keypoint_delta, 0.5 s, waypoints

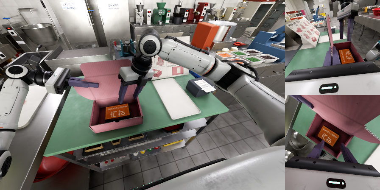R -68 334 305, -34 94 3, 77 26 58, 70. L -226 297 361, 92 34 20, 22 0 -98, 3. Base. Head -15 46. Camera 480, 0 72 70, 100 0 0

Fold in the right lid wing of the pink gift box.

R604499541474459472390465484 L500500500499499505501499496 B500500500 E501499
